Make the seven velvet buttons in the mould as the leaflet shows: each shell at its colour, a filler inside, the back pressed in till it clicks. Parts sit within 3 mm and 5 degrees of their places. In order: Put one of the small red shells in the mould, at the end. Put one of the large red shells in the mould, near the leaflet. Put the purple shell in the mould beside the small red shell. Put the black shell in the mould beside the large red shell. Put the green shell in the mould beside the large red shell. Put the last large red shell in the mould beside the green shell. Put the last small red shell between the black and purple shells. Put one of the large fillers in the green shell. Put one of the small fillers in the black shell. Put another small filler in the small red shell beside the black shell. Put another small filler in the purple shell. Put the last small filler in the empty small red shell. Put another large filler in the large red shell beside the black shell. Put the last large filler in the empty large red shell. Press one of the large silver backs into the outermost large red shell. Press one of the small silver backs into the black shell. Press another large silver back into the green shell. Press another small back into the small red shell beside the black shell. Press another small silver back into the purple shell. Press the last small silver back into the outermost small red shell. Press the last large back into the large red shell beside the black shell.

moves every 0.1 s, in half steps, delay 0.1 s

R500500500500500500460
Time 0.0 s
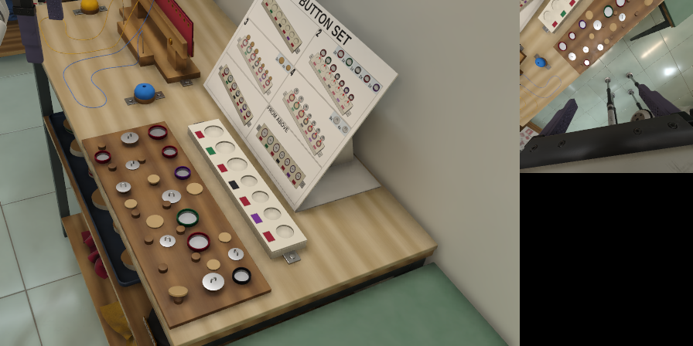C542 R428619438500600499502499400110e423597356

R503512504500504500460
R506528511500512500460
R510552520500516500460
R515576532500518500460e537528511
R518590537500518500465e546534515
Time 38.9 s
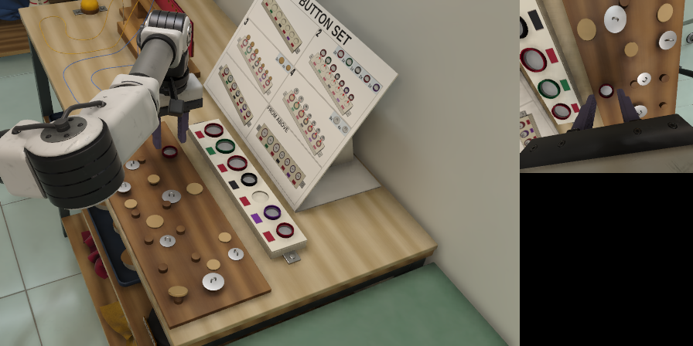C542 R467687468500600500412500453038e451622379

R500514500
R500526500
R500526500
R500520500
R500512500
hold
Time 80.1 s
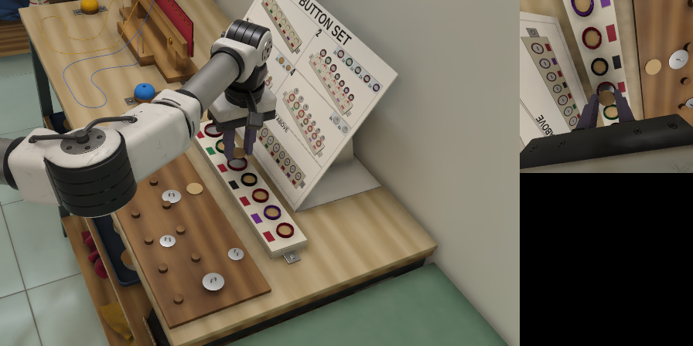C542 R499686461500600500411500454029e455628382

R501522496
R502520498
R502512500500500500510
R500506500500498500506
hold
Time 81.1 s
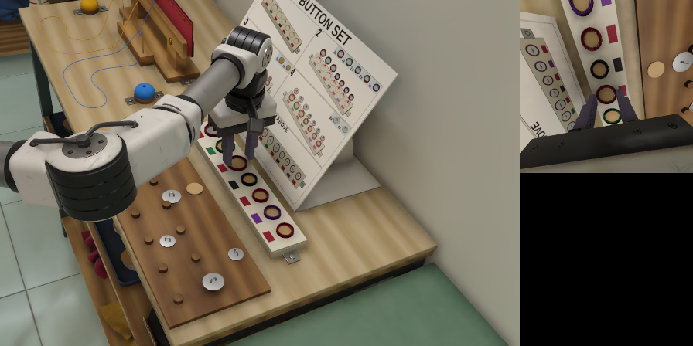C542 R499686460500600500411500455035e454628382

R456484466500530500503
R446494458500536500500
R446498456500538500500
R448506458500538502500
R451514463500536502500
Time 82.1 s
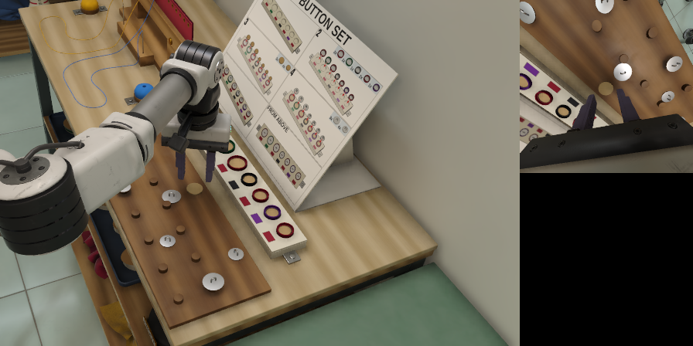C542 R481688446500600500400500504038e444624363

hold
hold
R500518502
R500532502
R502532500
R502522498
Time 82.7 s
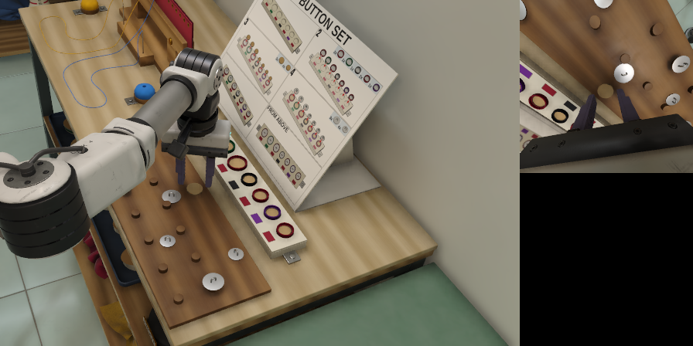C542 R481693446500600500400500504038e445626363

R500512500
hold
hold
R500500500500500500486
hold
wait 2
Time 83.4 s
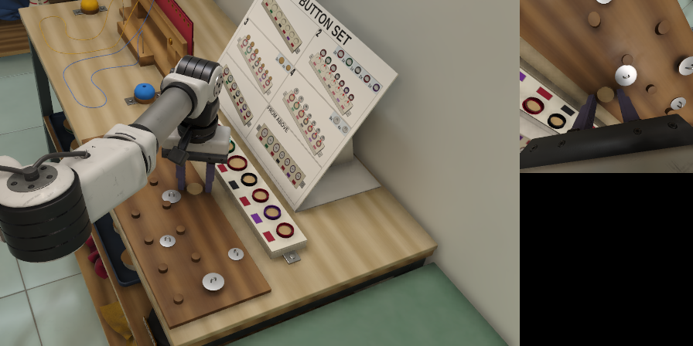C542 R481694446500600500400500504036e445627363

hold
hold
R500496500
R500480500500498500500
R501462504500496500500
R504452530500486500500
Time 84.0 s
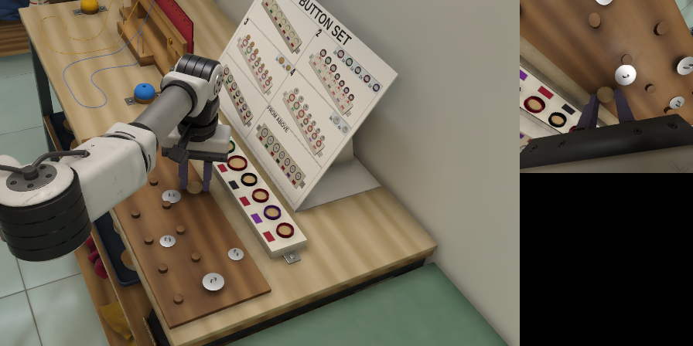C542 R481691446500600500400500503029e445625363

R507452562500476500500
R511470583498472500500
R513488593500470500500
R514498597500470500500
R514500595500472498500
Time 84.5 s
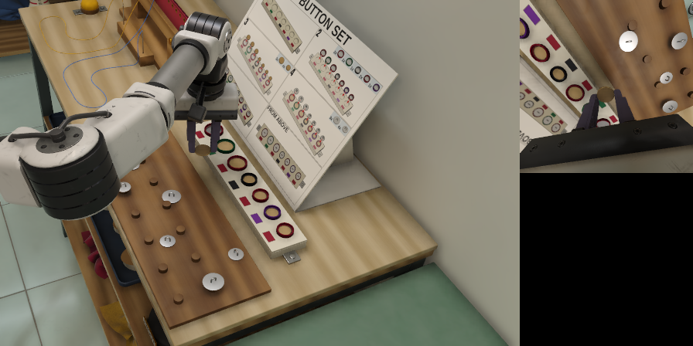C542 R483683465499600500402499479029e454624383

R512504587502472498500
R509508574502472500500
R506512550502476500500
R504512528500482498500
R502508512500490498500
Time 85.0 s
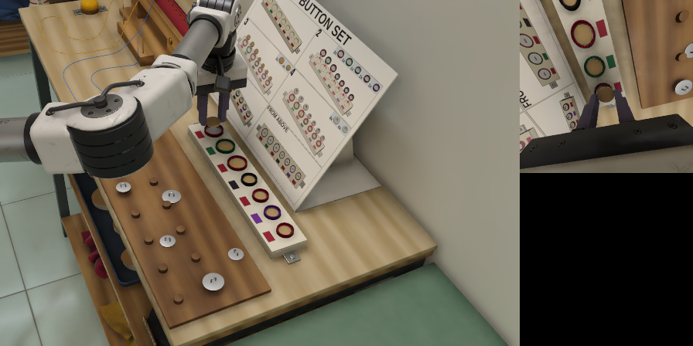C542 R486685484500600500410500456029e458627399

hold
hold
hold
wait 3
R500510500
R500520500
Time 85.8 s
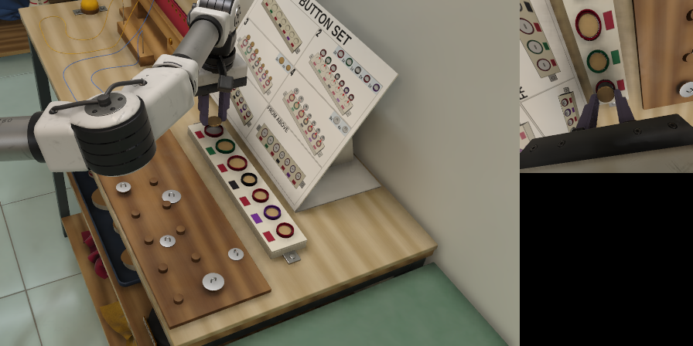C542 R486687485500600500411500454029e458627399

R500520500
R500514500500500500510
R500508500500500500506
hold
hold
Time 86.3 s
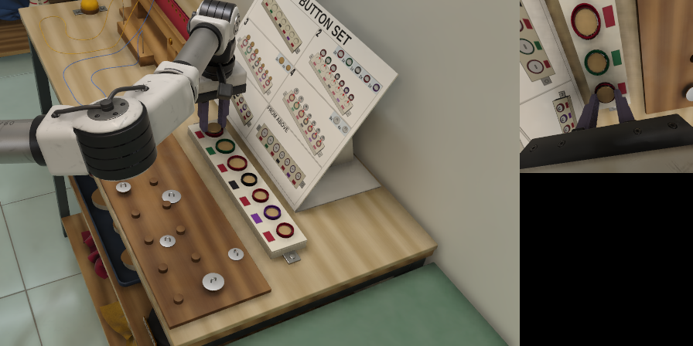C542 R486690485500600500411500454035e458629399

R500496500
R500480500
R494466499500506500500
R461470490500518502500
R428482480500530502479
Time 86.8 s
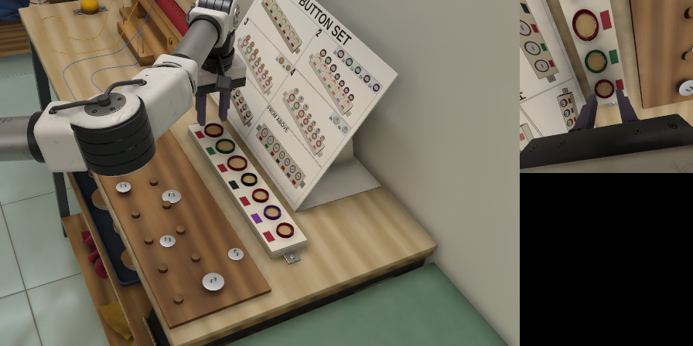C542 R482685484500600500409500459035e458626398

R415492477500536500500
R412498478500538500500e488486462
R411502476500538500500e487486466
R413502475500538502500
R418502478500538502500
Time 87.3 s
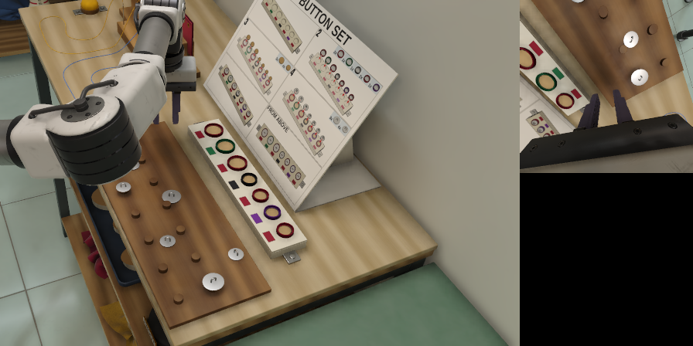C542 R459684478501600500400501493013e454620387

R429504482500536502500
R450508486498530502500
R470508492498524502500
R485506497500514502500
hold
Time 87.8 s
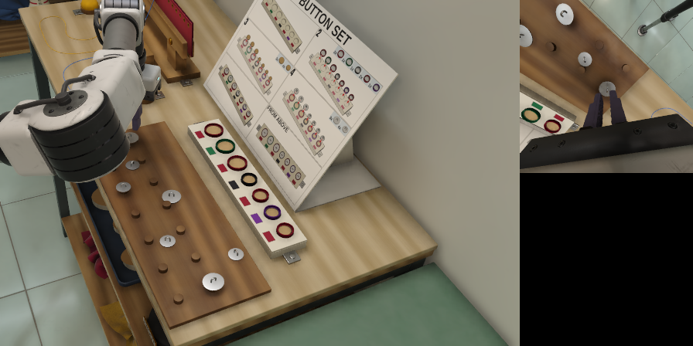C542 R447685474500600500402500518014e452617385

hold
R500500500
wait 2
R500512500
R502526500
R502528500
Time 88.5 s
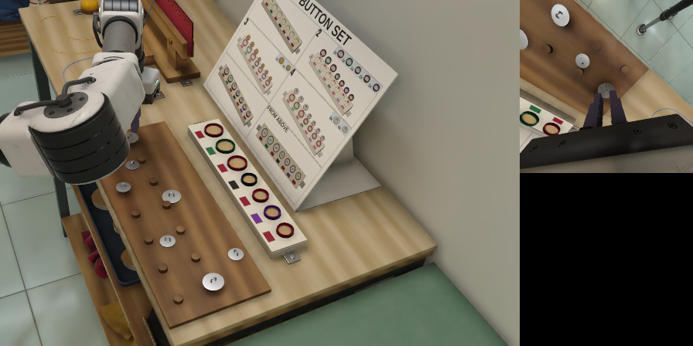C542 R447688474500600500402500518014e452618385

R500520500
R498510500
R500504500
hold
R500500500500500500486
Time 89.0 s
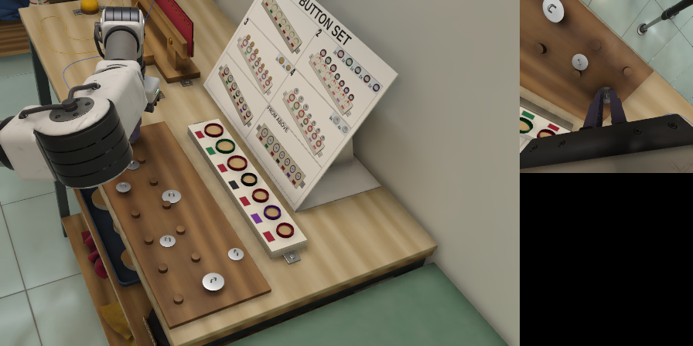C542 R447691474500600500402500518014e453619385

hold
hold
hold
R500496500
R500480500500498500500
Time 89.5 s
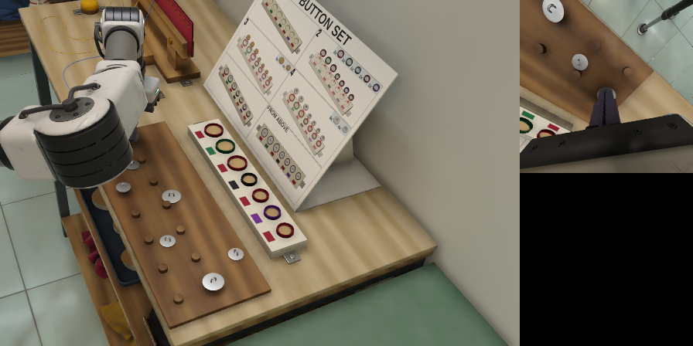C542 R447690474500600500402500518001e453619385

R506464501500494500500
R537466509500482500500
R569474516500470500500
R586486521500464500500
R590496522500462498500
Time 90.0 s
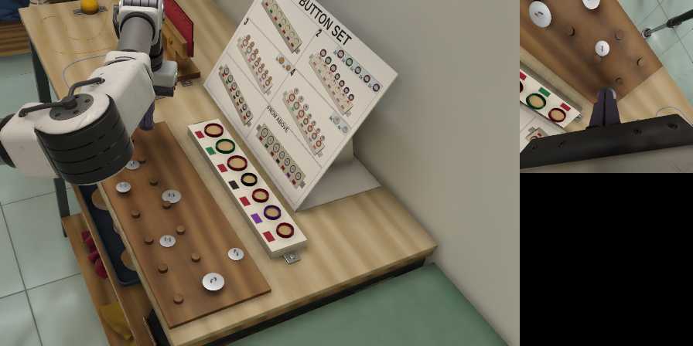C542 R460683478499600500400499498001e454620387

R592500522500462498500
R590500520500462498500
R584502519500464498500
R573504518500464498500
R552504514502468498500
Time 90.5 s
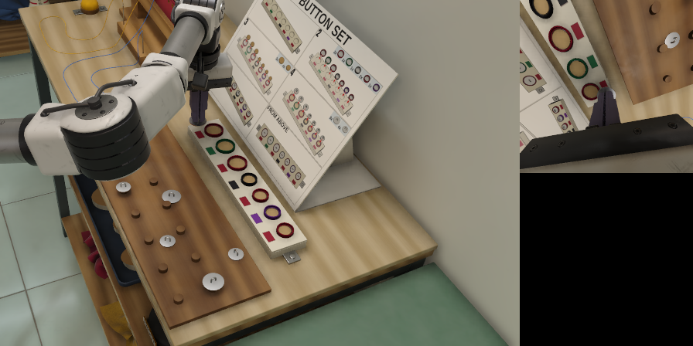C542 R483684483500600499407499464001e457626397

R530506508502476500500
R515504503500488498500
R504502501500496498500
hold
hold
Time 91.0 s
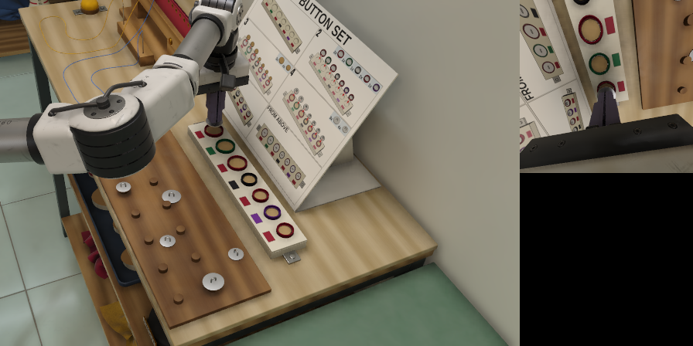C542 R487684484500600500412500453001e458627398

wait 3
R500512500
R500524500
R500524500
R500518500
R500520500
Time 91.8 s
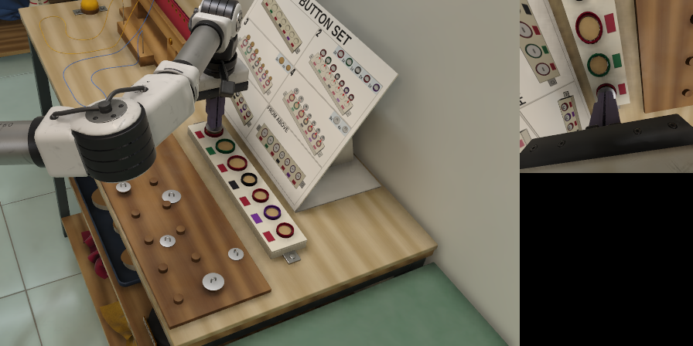C542 R487689484500600500412500453001e458629398

R500522500
R500520500
hold
R500504500
R500492500
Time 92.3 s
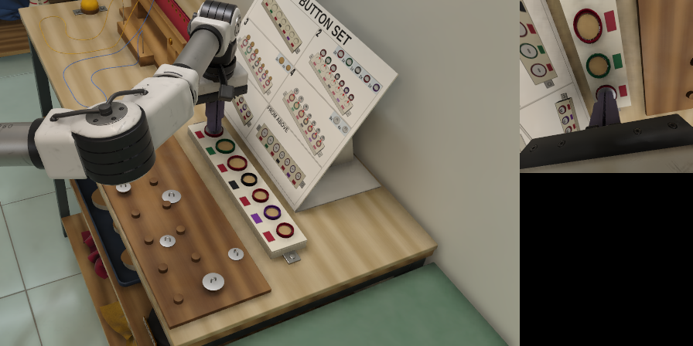C542 R487690484501600500412501453001e458630398

R500490500
hold
hold
hold
hold
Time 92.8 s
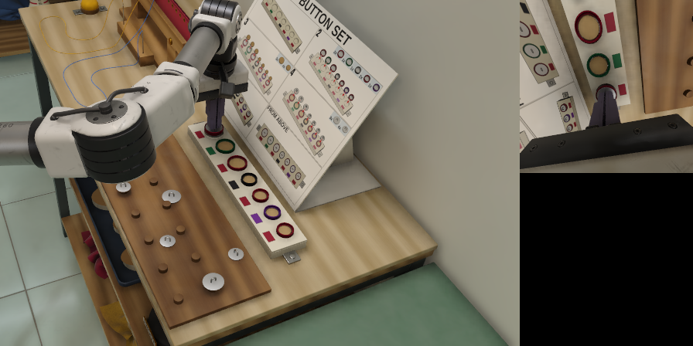C542 R487688484500600500412500453001e458629398

hold
hold
R500504500
R500508500500500500511
R500508500
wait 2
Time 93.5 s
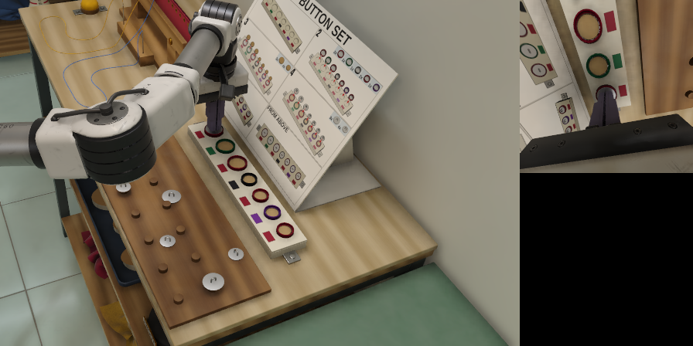C542 R487690484500600500412500453001e458630398

hold
hold
R500496500
R500480500500502500500
R495466495500506500500
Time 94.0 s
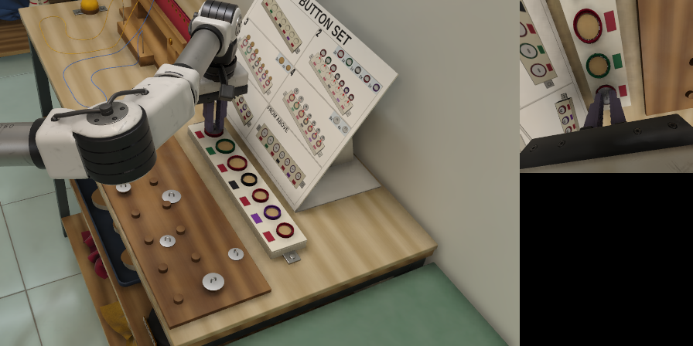C542 R487689484500600500411500453012e458629398

R471472477500518500500
R447486460500530500500
R437494452500536500500
R435498450500538502500
R435500450500538502500
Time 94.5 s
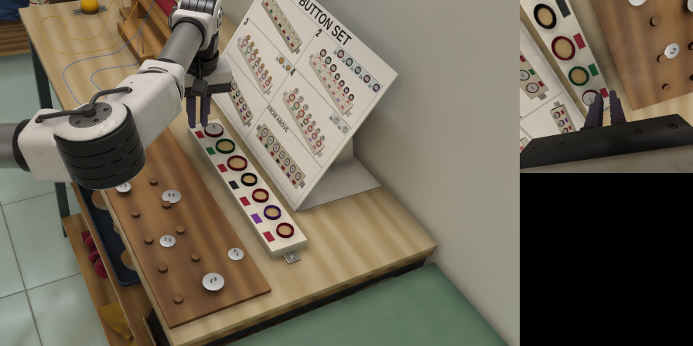C542 R475684475501600500403501475012e454623386

R435500450500538502500
R435502450498538502500
R435504452498536502500
R440506455500536502500
R446510458500536502500
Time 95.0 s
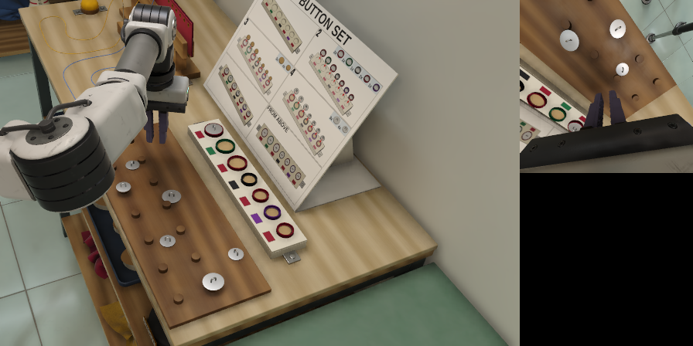C542 R458684462500600500401500511012e447618371

R463514471500532502500
R480518484498524500500
R491512494498512500500
R498504498
hold
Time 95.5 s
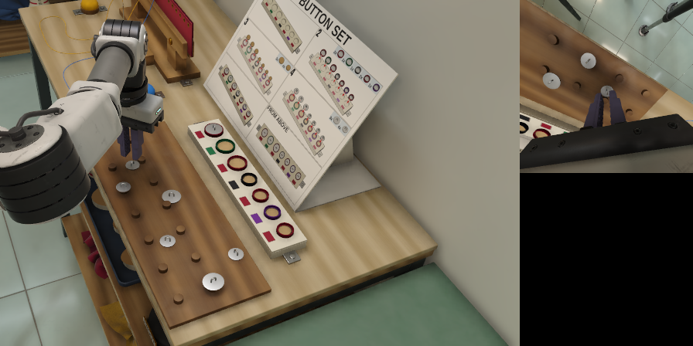C542 R451687457500600500405500532012e444616367

hold
hold
R500512500
R500524500
R502526500
R502522500
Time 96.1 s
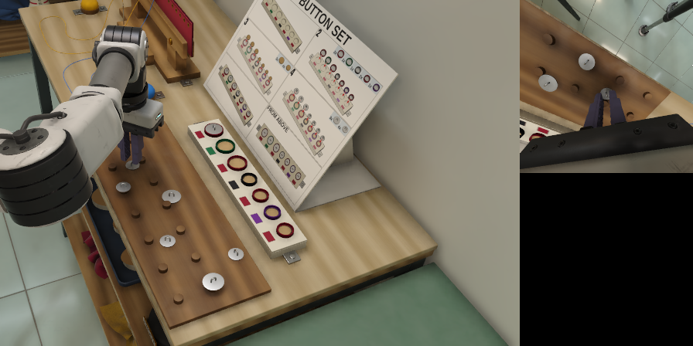C542 R451691456500600500405500532012e445618368

R500512500
hold
hold
R500500500500500500488
hold
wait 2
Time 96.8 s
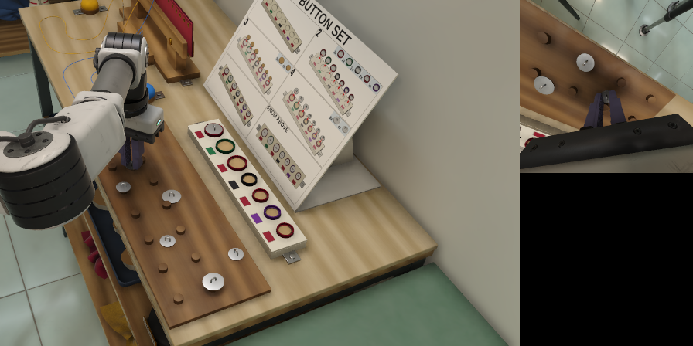C542 R451693456500600500405500532003e445619368

hold
hold
R500496500
R500480500
R506464499500494500500
R536458495500482500500
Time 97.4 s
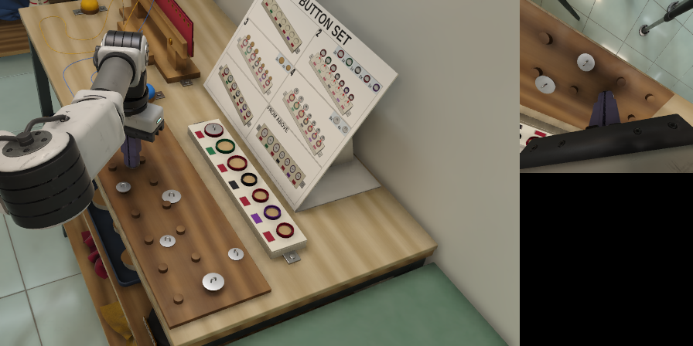C542 R451690456500600500405500531001e444617367

R571462489500470500500
R592476489500464500500
R601490487500462500500
R605498486500462500500
R605500484500462498500
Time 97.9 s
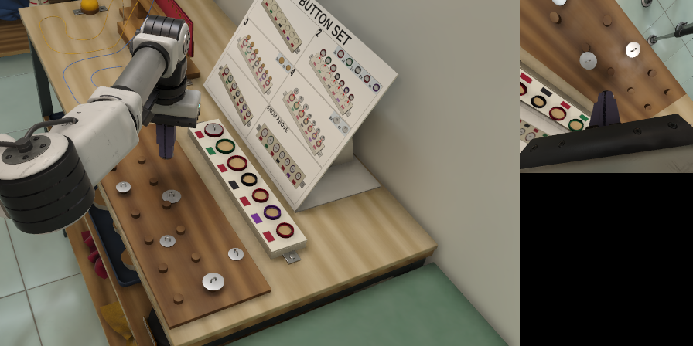C542 R473683454499600500400499501001e446622368

R603500487500464498500
R601502487500464498500
R592502489500462498500
R576504490500464498500
R554506493500470498500
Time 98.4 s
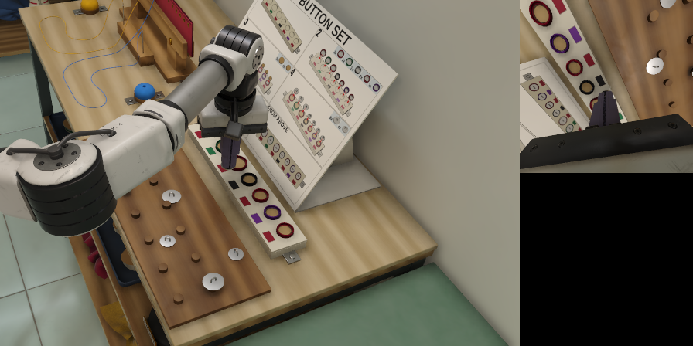C542 R499683450499600500406499467001e451628375

R532508495500476498500
R514506499500486498500
hold
hold
hold
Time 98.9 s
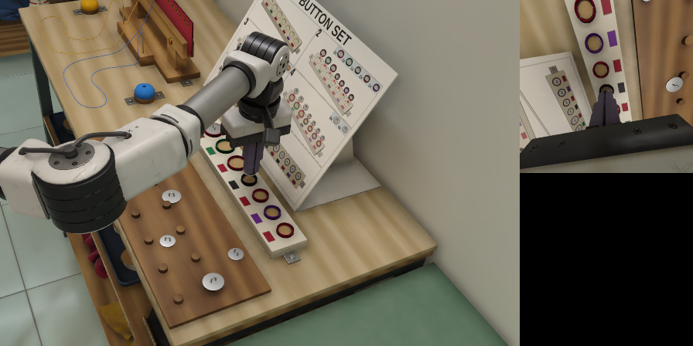C542 R505685450500600500412500453001e453629376

hold
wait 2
R502512500
R502524500
R500522500
R500516500
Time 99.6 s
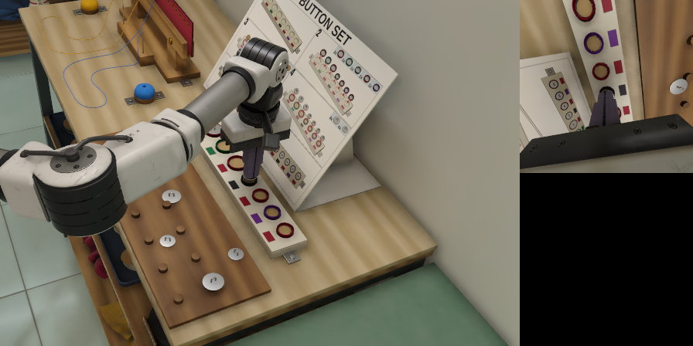C542 R505688450500600500411500453001e453631376

R500518500
R500522500
R500522500
R500518500
R500504500
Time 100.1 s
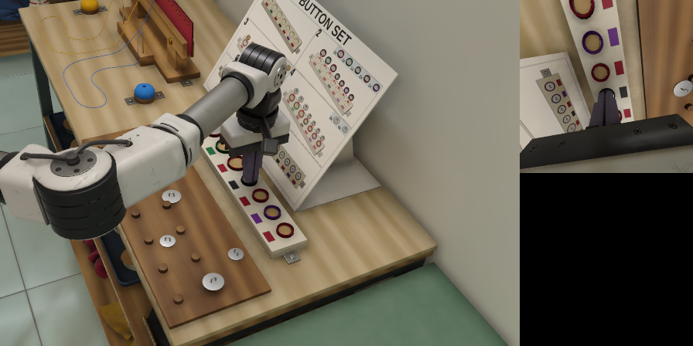C542 R505690450500600500411500454001e453632376

R500492500
R500490500
hold
hold
hold
